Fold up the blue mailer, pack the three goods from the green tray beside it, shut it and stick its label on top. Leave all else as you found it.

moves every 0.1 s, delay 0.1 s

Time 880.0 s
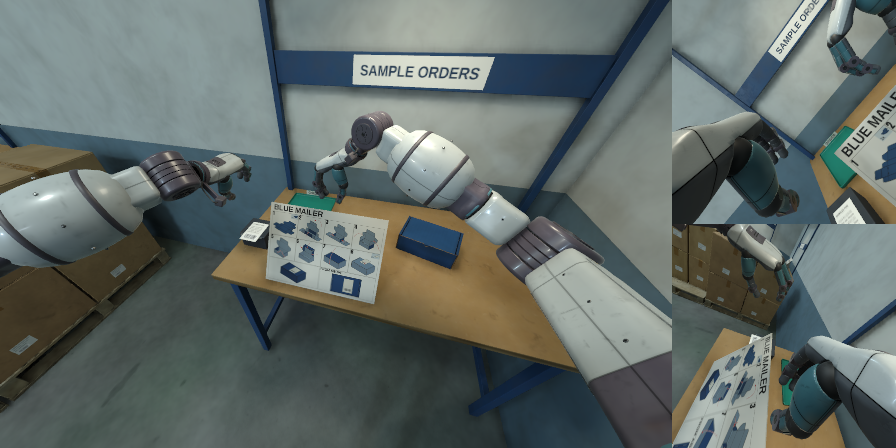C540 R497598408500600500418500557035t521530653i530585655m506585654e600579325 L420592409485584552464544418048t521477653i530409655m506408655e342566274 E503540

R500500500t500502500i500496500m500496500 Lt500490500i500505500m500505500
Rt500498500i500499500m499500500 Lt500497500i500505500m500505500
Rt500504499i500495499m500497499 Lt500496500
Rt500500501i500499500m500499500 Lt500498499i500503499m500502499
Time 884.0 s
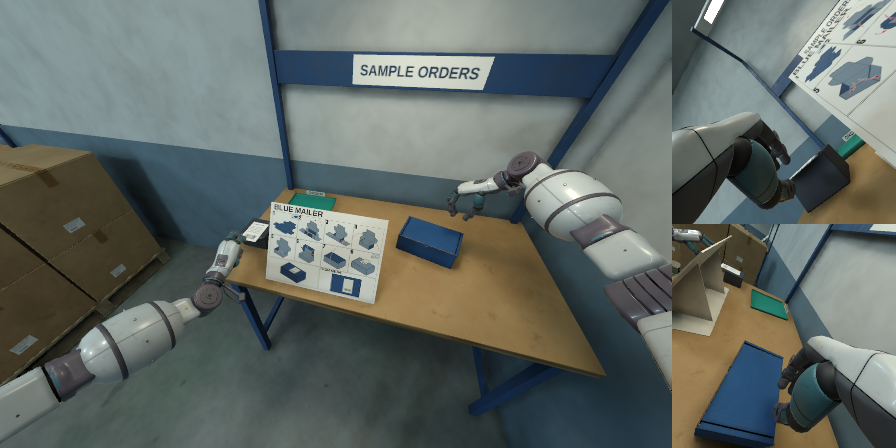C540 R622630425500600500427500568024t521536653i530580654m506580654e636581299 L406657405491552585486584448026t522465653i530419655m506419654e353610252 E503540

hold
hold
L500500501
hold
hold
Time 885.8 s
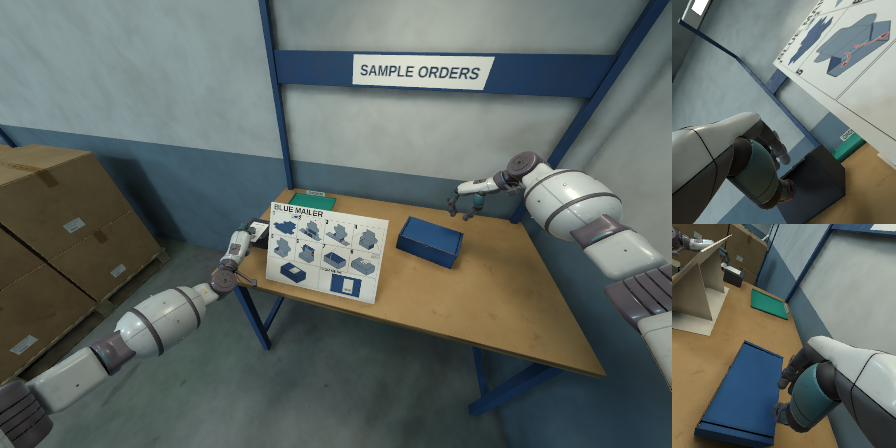C540 R622630425500600500427500568024t521536653i530580654m506580654e636581299 L410661420491552585486584448026t522465653i530419655m506419654e363618263 E503540

hold
hold
Lt500496500i500504500m500503500
Lt500495500i500506500m500505500
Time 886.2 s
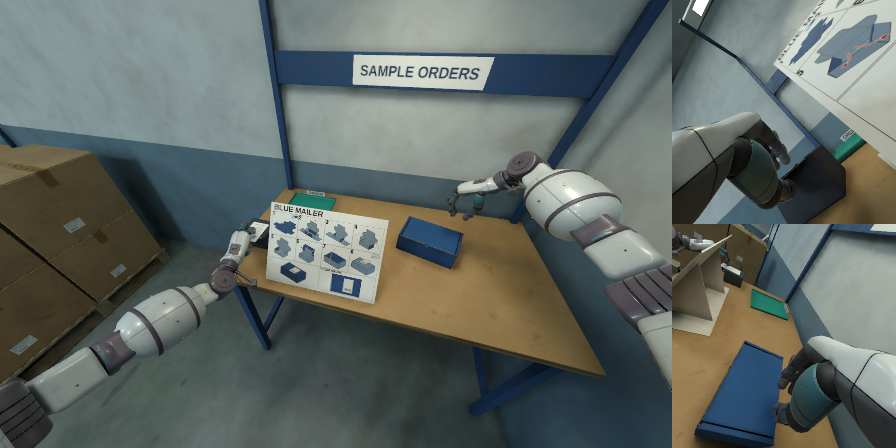C540 R622630425500600500427500568024t521536653i530580654m506580654e636581299 L410660420491552585486584448026t522465653i530419655m506419654e363618263 E503540

Lt500495500i500506500
Lt500495500i500506500m500505500
Lt500496500i500506500m500505500
Lt499496500i500506500m500505500
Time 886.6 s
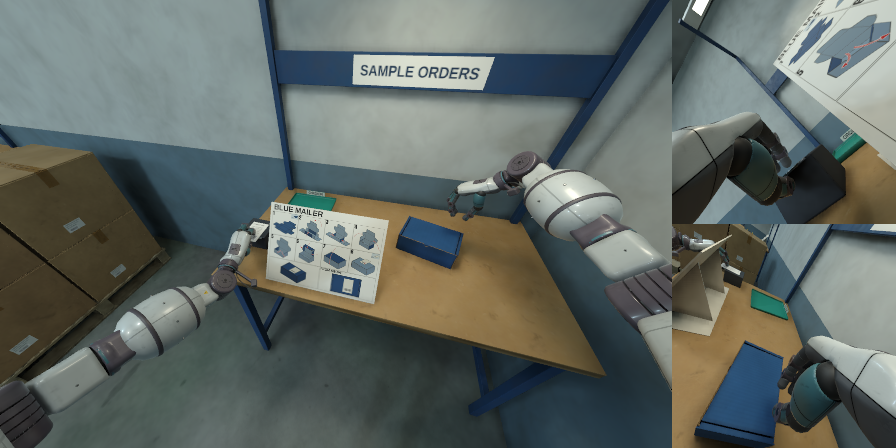C540 R622630425500600500427500568024t521536653i530580654m506580654e636581299 L410660420491552585486584448013t522459653i530427655m506425654e363618263 E503540

Lt499496500i500506500m500505500
Lt500495500i500506500m500505500
Lt500495500i500501499m500505500
Lt500500499m500505500
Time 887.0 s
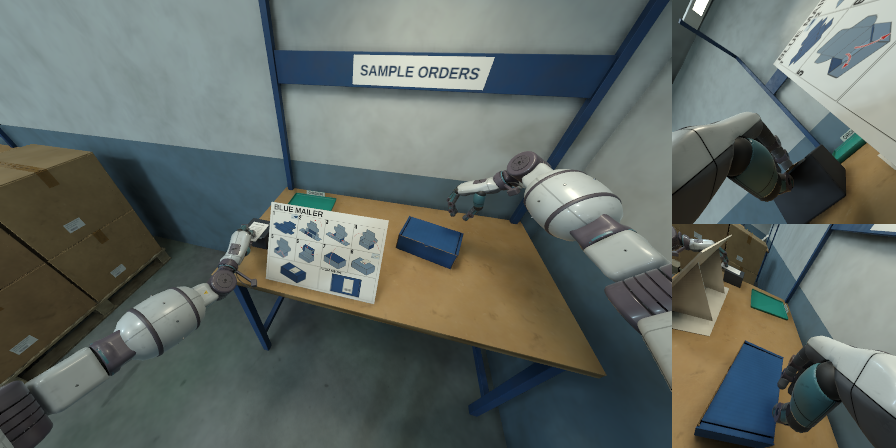C540 R622630425500600500427500568024t521536653i530580654m506580654e636581299 L410660420491551585486584448003t521455654i530431656m506431654e363618263 E503540

Lt501497499i500507498m500500499
Lt501492497i499512497m500501498
Lt501486496i499514496m500501498
Lm500502499
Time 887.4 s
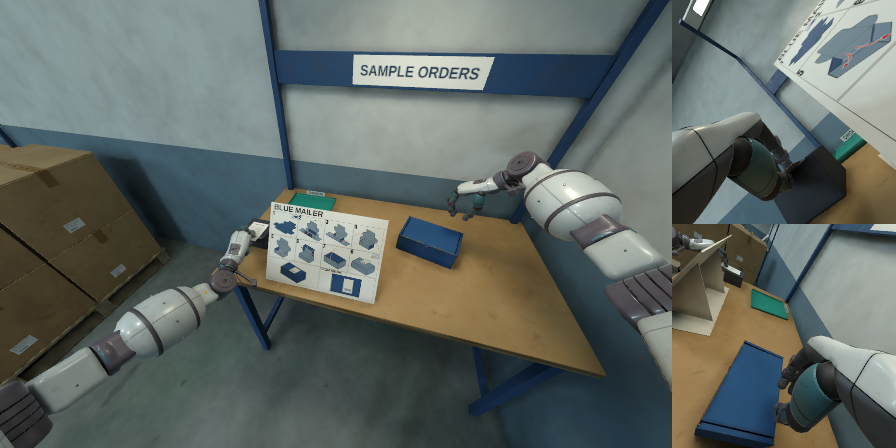C540 R622630425500600500427500568024t521536653i530580654m506580654e636581299 L410660420491551585486584448000t521453653i530432656m506434653e363618263 E503540

Lt502488496
Li499513495m501502499
hold
Lt502490497
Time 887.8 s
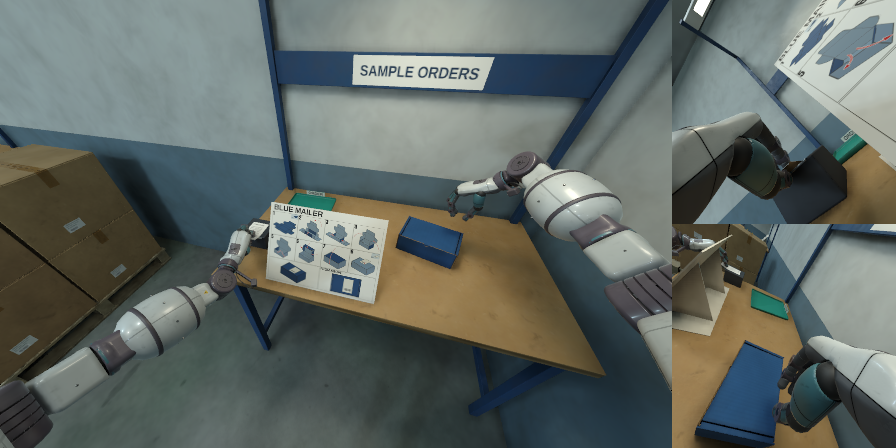C540 R622630425500600500427500568024t521536653i530580654m506580654e636581299 L410660420491551585486584448000t521451652i529432656m506434653e363618263 E503540

hold
Li500513495
hold
hold
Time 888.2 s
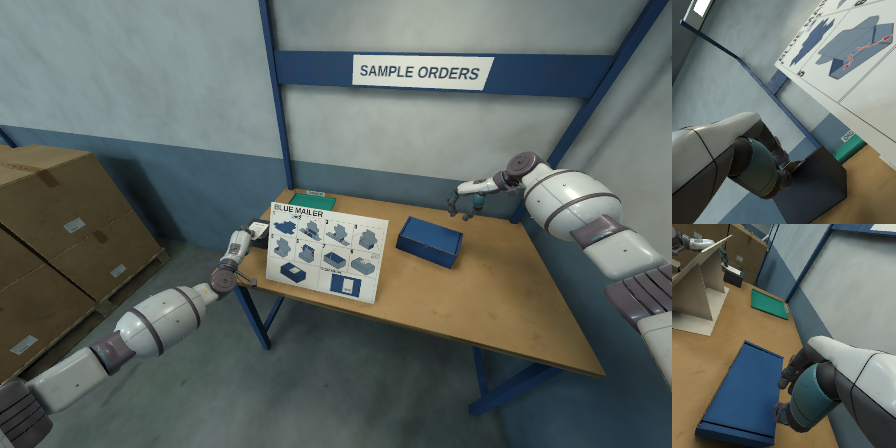C540 R622630425500600500427500568024t521536653i530580654m506580654e636581299 L410660420491551585486584448000t521451652i529433655m506434653e363618263 E503540

hold
hold
L500500500
L500495500e496495501
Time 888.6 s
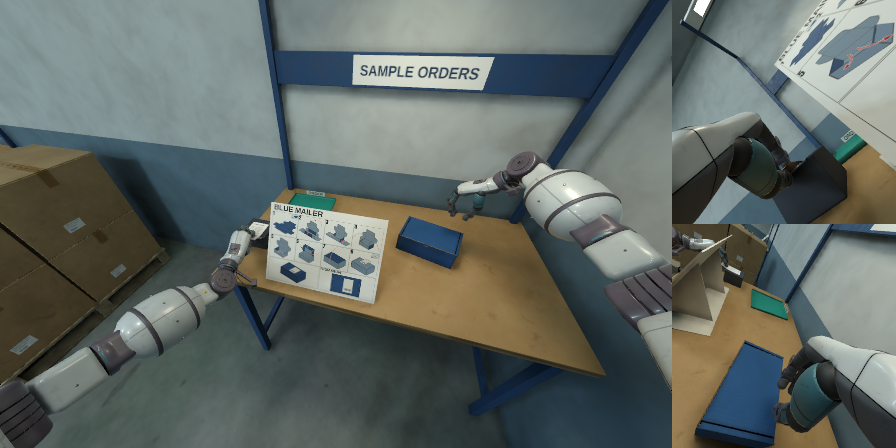C540 R622630425500600500427500568024t521536653i530580654m506580654e636581299 L410660420491551585486584448000t521451652i530433655m506434653e363618263 E503540

L500490500e494493501
L499486500
L499483498m500503499
L500477497500500500500
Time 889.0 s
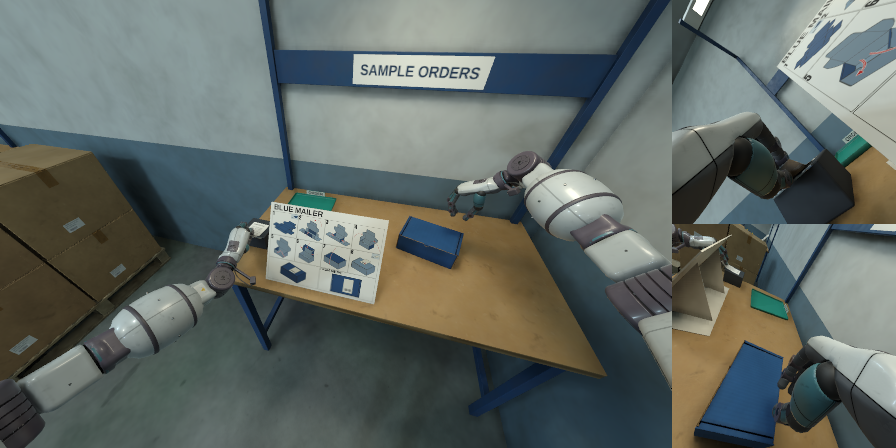C540 R622630425500600500427500568024t521536653i530580654m506580654e636581299 L410654420491551585486584448000t521451653i530436654m506433653e361615262 E503540

L499474496
L498469495i500509497m500504498
L498464493e482478496
L497458490e479473496
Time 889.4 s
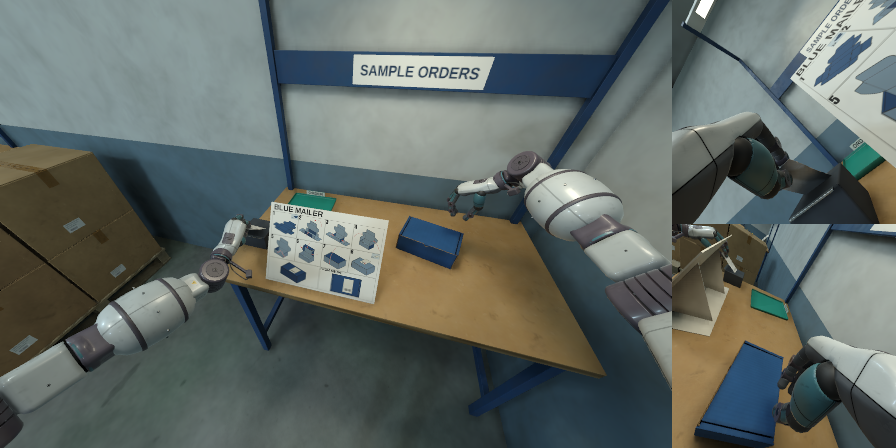C540 R622630425500600500427500568024t521536653i530580654m506580654e636581299 L409642418491552585486584447000t521451653i530436655m506434653e355609261 E503540

L497465491
L499483494
Li499507497
Lt501493498i499505498m500503499
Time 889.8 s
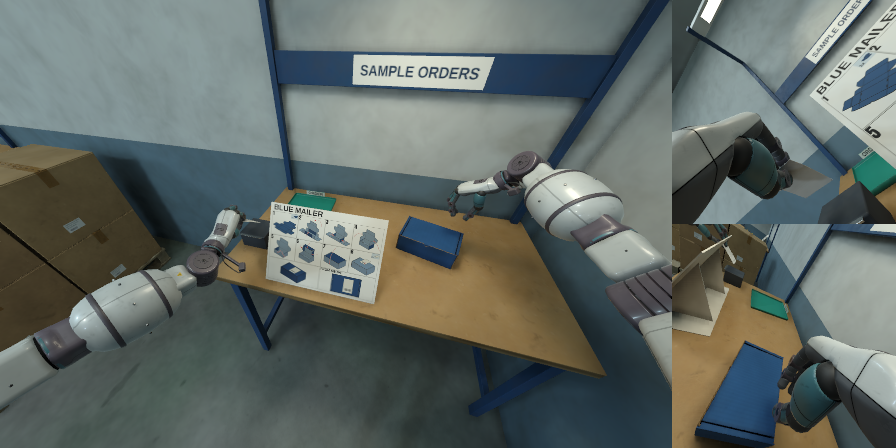C539 R622630425500600500427500568024t521536653i530580654m506580654e636581299 L409633415491552585486584447000t521452653i530436655m506434653e351603260 E503540

L500500501
L503488499
L508466497501501500500
L511449496501502499500i500506498e488476503
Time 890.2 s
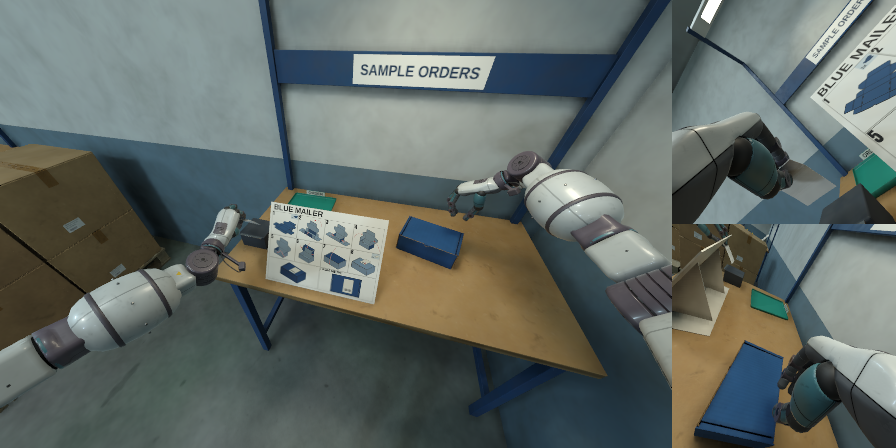C540 R622629425500600500427500568024t521536653i530580654m506580654e637581299 L410627415491551585486584448000t521452653i530436655m506434653e350601259 E503540

L513444495501502499500t501492497e487472505
L514445494501502500500e489474505
L518448494501502500500t501491497e491478506
L524450494501502499500
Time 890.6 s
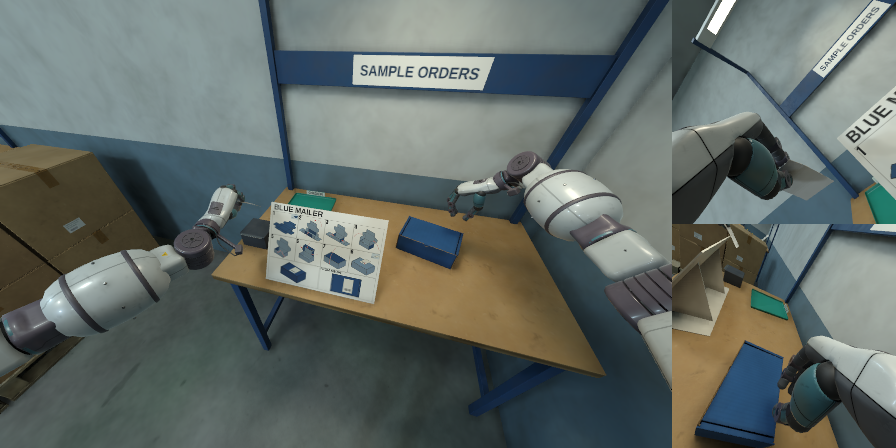C540 R622630425500600500427500568024t521536653i530580654m506580654e636581299 L416604413494550586485585450000t521452653i530436655m506434653e345591262 E503540

L533457492501502499500
L542465490501503499500
L549476489502503500500e512507519
L553486488e517514522
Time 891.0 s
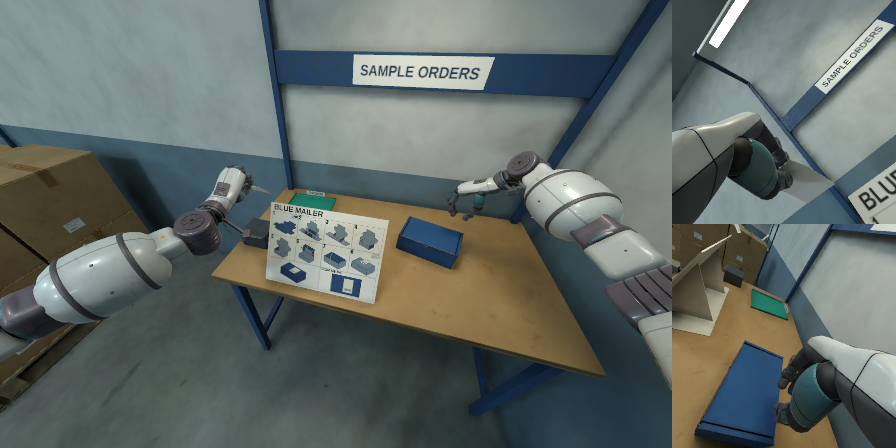C540 R622630425500600500427500568024t521536653i530580654m506580654e636581299 L432589410497549587484586452000t521452653i530436655m506434653e347590268 E503540

L555494488501502500500e522521523
L556499489501502499500e526526524
L556500489501502499500e528526524
L556499488502502499500m500504498e531526524
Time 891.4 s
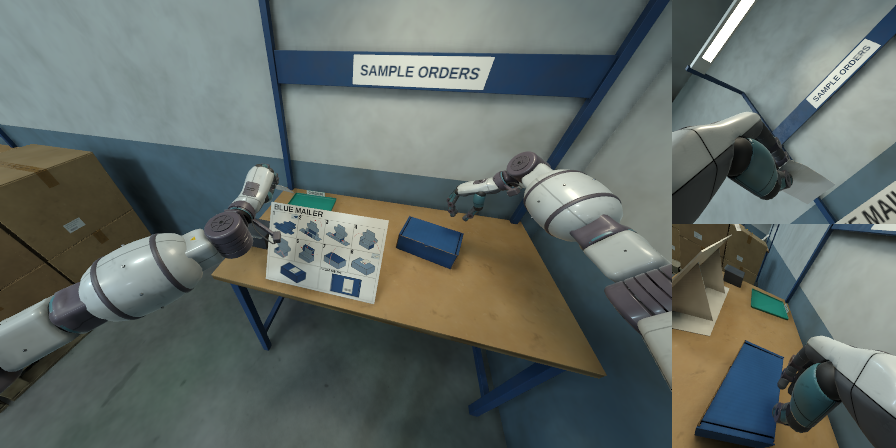C540 R622630425500600500427500568024t521536653i530580654m506580654e636581299 L455588405499547588484587453000t521452653i530436655m506434653e357599278 E503540

L556499488e533525524
L556501488501502500500t501493498i499504498m500503498e536525524
L556501488501502500500e538524523
L556501488501502499500e540524522
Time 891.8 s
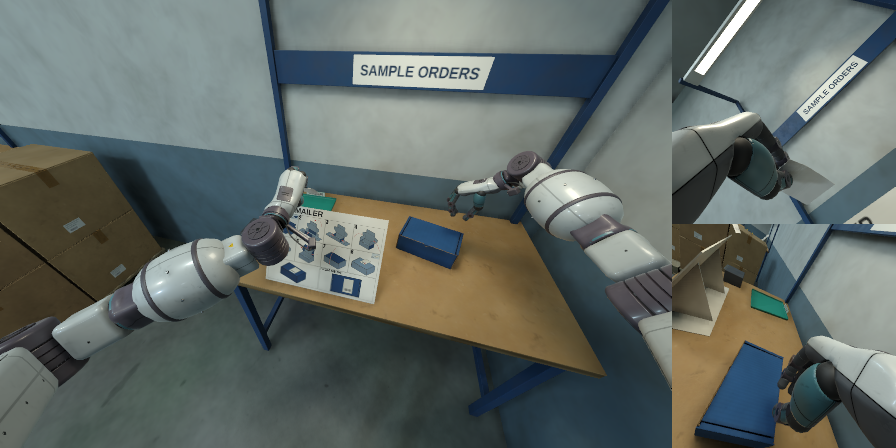C540 R622630425500600500427500568024t521536653i530580654m506580654e636581299 L479588400502546589483588455000t521452653i530436655m506435653e372610288 E503540

L556500488501502499500e542522521
L557501488501502500500e544521520
L556500488501502500500e545519519
L556501489501502499500e546518518
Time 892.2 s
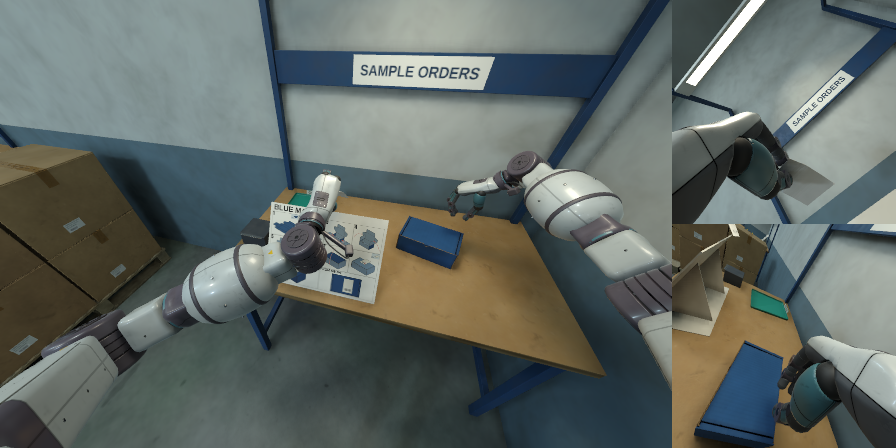C540 R622630425500600500427500568024t521536653i530580654m506580654e636581299 L502588396504544589482589457000t521452653i529435655m506435653e390618297 E503540

L556500489501502499500e547516516
L556500488502502500500e549515515
L556500488501502500500e549513513
L556502488501502499500e549512511
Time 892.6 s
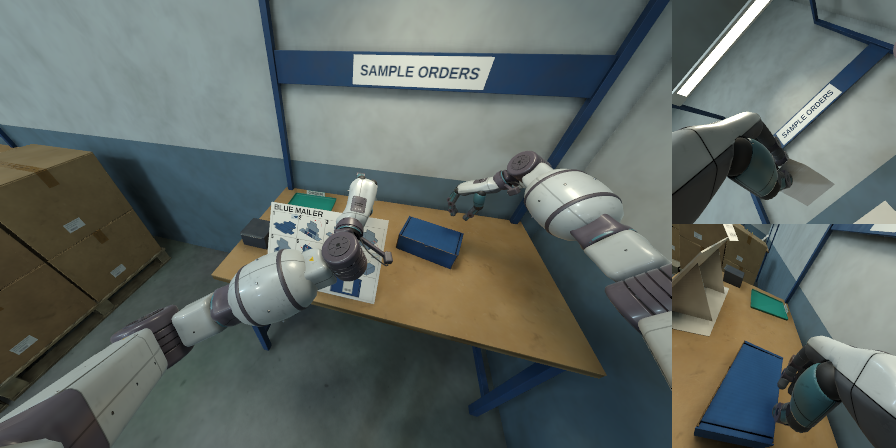C540 R622630425500600500427500568024t521536653i530580654m506580654e636581299 L525588391507543590482589459000t521452653i529435655m506435653e410625303 E503540

L556500489501503499500e549509510
L556503491e548507508
L555507494501502500500e548506506
L553511499502502499500e544504505
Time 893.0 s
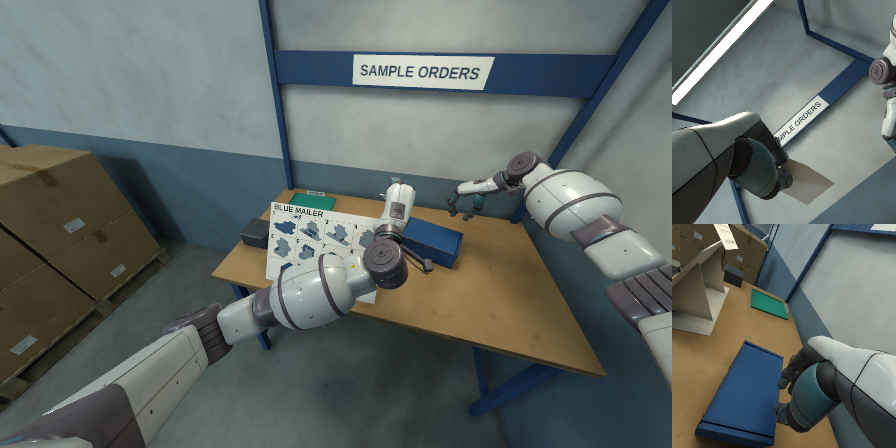C540 R622630425500600500427500568024t521536653i530580654m506580654e636581299 L548589388509541590481590461000t521452653i529435655m506435653e430628307 E503540

L550518504502503499500t501491497i500506498e540504503
L546523511t501490497i500507498m500503499e536503502
L541527516501502500500t501489496i500508497m500504498e532501501
L536530520501502499500e528499501
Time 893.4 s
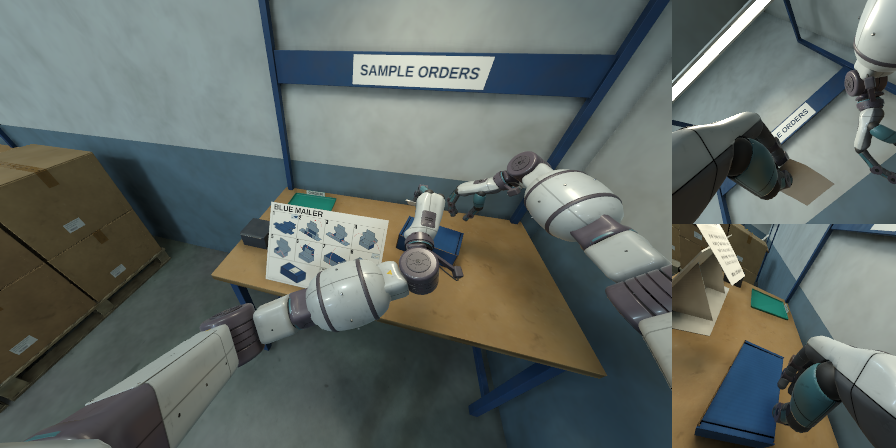C540 R622630425500600500427500568024t521536653i530580654m506580654e636581299 L568598392512539591481591463000t521452653i530436655m506435653e446629308 E503540

L532533522501503499500e526498501
L530534524e525497501
L529535525501502500500e527496502
L530535525501502499500e529495502
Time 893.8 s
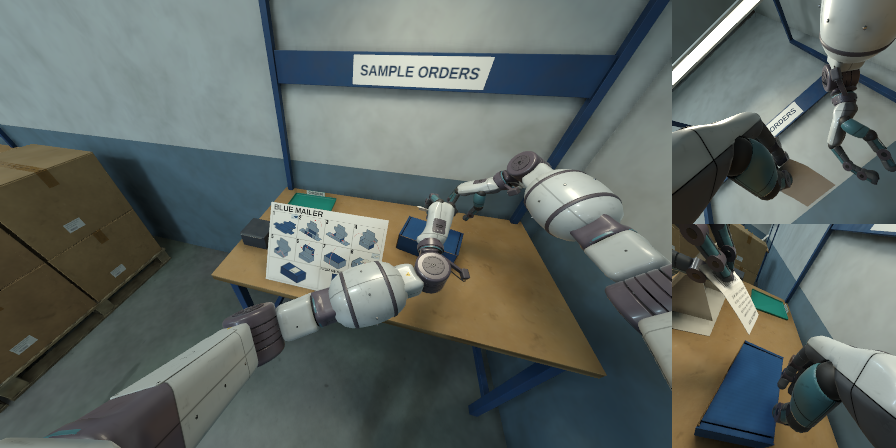C540 R622630425500600500427500568024t521536653i530580654m506580654e636581299 L581611401514538591481592465000t521452652i530436654m505435653e458628309 E503540

L530536525500503499500e528487509
L530534525e527473520
L529534525501502500500e530462526
L528535525501502500500e537466518
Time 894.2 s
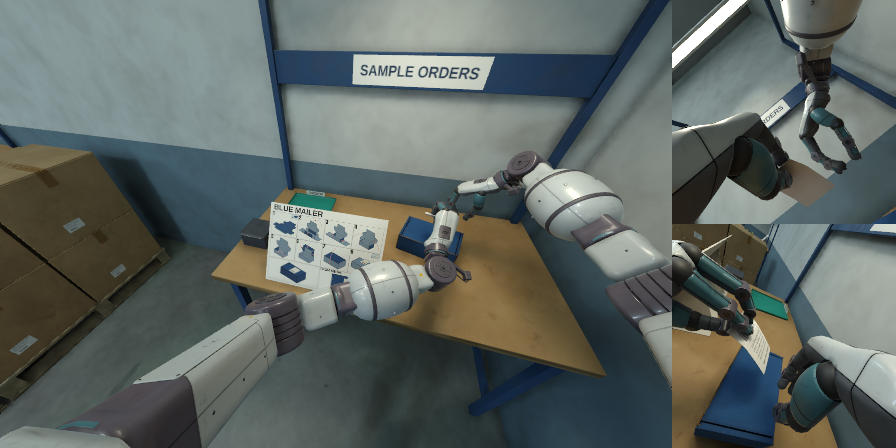C540 R622630425500600500427500568024t521536653i530580654m506580654e636581299 L594625411517536592481593467000t521452652i530436654m505435653e470618315 E503540

L528535526e545478504
L523527519499501500500e539488496
L512514508
hold
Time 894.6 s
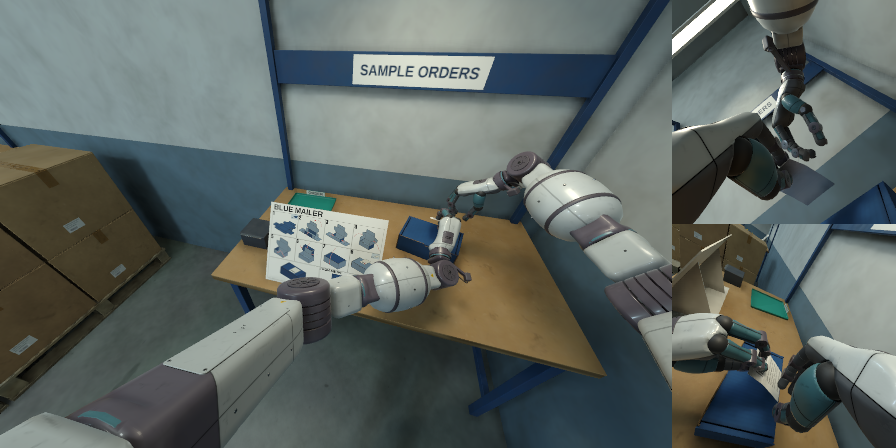C540 R622630425500600500427500568024t521536653i530580654m506580654e636581299 L602636419519535592480593469000t521452652i530436654m505435653e485612315 E503540

Lt501491497i500505498
L498501500t500493498i500504499m501503499
R495505504 L500506501
R488510510 L502513502
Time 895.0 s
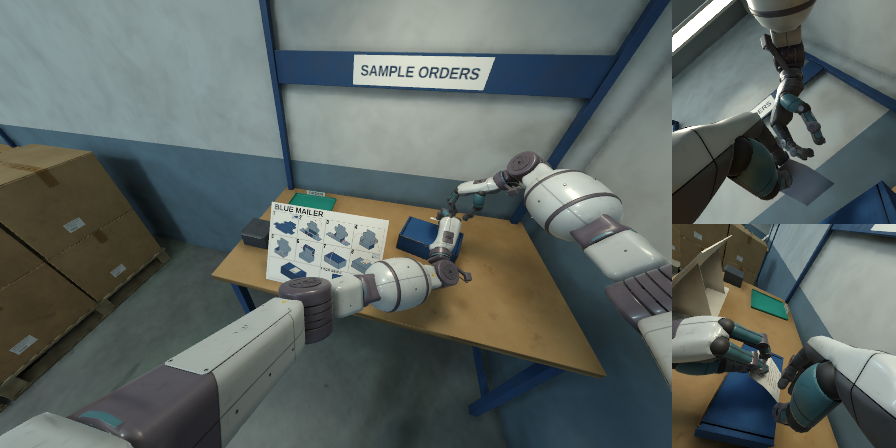C540 R622630425500600500427500568024t521536653i530580654m506580654e636581300 L602636419519536592481593468000t521452652i530435655m506435653e485612315 E503540

R480516514 L502519501i500505498
R478518515 L500519500
R482519513 L498517498499500500500
R488521509 L497516496498500501500
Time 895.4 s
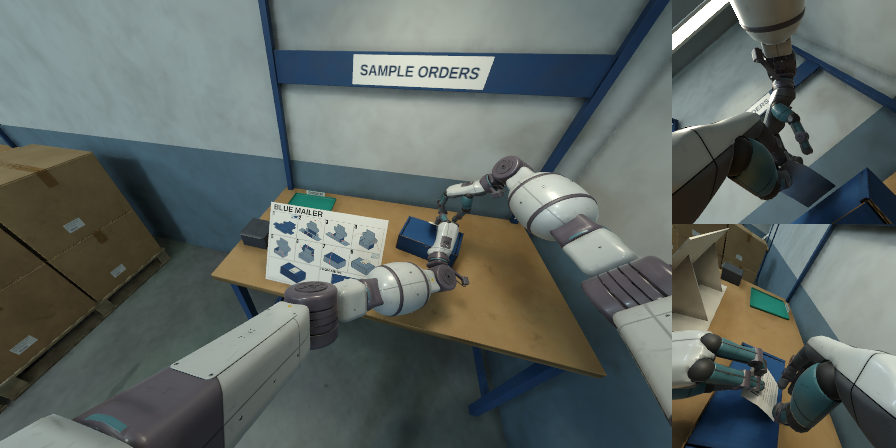C540 R614637431500600500427500568024t521536653i530580654m506580654e629583305 L602644419519536591480593468000t521452653i530436655m506435653e488613313 E503540

R493523505 L497515494
R498524501 L497514494498500501500
R500523500 L498511496
R500522500
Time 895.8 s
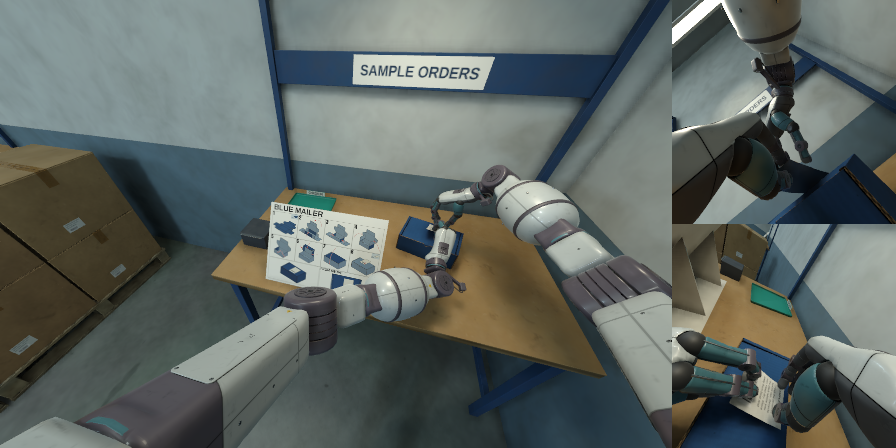C540 R612647432500600500427500568024t521536653i530580654m506580654e625587306 L601650417518539590479591465000t521452653i530436655m506435653e487616311 E503540

R499519500 L500502499
R500515500
R500512500
R500511500
